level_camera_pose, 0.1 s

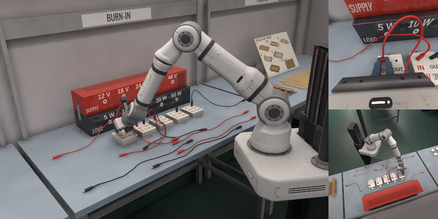R -237 651 1322, -49 64 59, 78 1 63, 11. Base. Camera 708, -1 39 92, 100 4 0
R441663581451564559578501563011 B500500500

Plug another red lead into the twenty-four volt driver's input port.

R441665581452565559578501563000
